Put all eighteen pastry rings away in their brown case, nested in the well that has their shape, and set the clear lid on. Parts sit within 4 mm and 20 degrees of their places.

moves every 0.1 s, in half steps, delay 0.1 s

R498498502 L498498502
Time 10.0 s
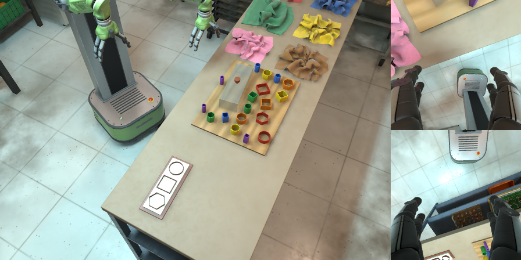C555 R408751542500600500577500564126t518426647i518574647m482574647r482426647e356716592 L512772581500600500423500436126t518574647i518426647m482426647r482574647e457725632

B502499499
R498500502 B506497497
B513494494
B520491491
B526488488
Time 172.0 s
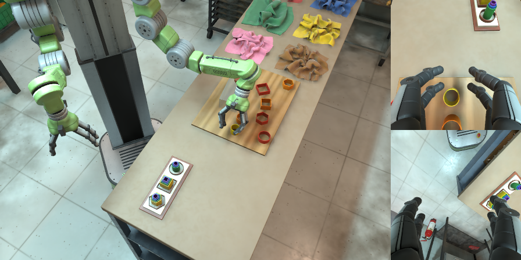C555 R396740409504599489597499522126t518426647i518574647m482574647r482426647e371714480 L540787461472583452413500550047t518532647i518469646m482469646r482532647e488739523

L513512514
L502506504
L498502502
hold
hold
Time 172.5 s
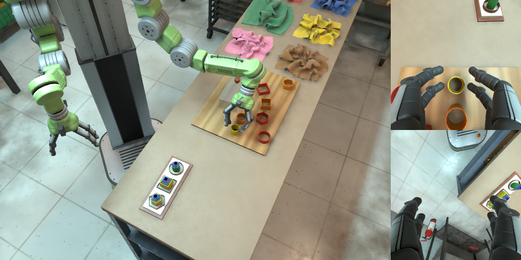C555 R396740409504599489597499522126t518426647i518574647m482574647r482426647e371714480 L543790463473584452413500550047t518532647i518469646m482469646r482532647e489739523

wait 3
L496498500
hold
L496498500
hold
hold
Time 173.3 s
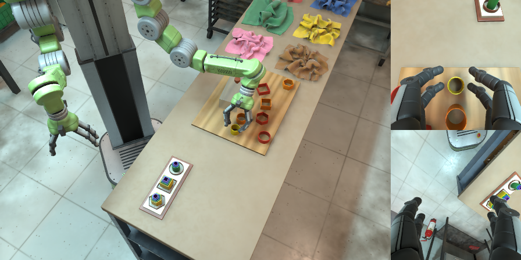C555 R396740409504599489597499522126t518426647i518574647m482574647r482426647e371714480 L543790463473584452413500550047t518532647i518469646m482469646r482532647e489739523

L496508502500502500500
L494518499
L494522499
L498520500t500497500i500502500m500503500r500497500
L498514502t500492500i500508500m500508500r500492500
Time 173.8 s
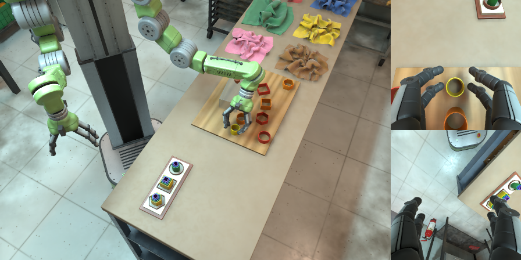C555 R396740409504599489597499522126t518426647i518574647m482574647r482426647e371714480 L542794463472584453414500551046t518531647i518469646m482469646r482532647e489740523

L498510502t500488500i500512500m500512500r500488500
Lt500492500i500508500m500507500r500492500
Lt500500499i500502499m500504499r500496499
Lt500499499i500504498m500509497r500491497
Lt500496498i500507497m500513496r500487496
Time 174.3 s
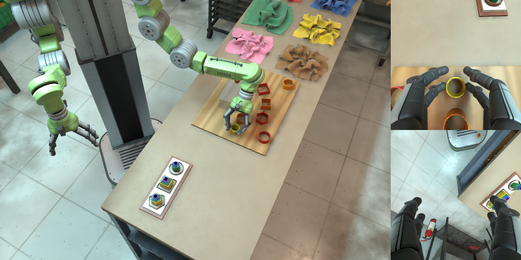C555 R396740409504599489597499522126t518426647i518574647m482574647r482426647e371714480 L542796463472584453414500551028t518522646i518479646m482474647r482526647e489740523

hold
hold
Lt500500499
hold
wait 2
L493482495
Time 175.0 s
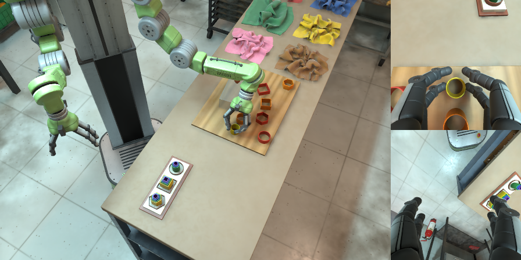C555 R396740409504599489597499522126t518426647i518574647m482574647r482426647e371714480 L542796463472584453414500551017t518518644i518485643m482475646r482526646e489740523

L481464488
L457456471
L433460456
L418468442500500500500e456514495
L412474438
